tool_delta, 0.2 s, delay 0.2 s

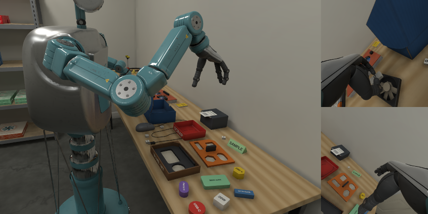R 181 196 737, 3 100 1, 93 -3 37, 96, tips 15 -12 123, 21 106 124, 4 106 125. L -151 477 1423, 4 100 1, -98 4 -21, 6, tips 18 -31 107, 18 -61 108, 7 -44 63. Base. Camera 1358, 1 38 93, 100 -3 0

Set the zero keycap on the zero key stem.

R500500500 L416539492500500495494t500496497i501507497m500500500 B500500500
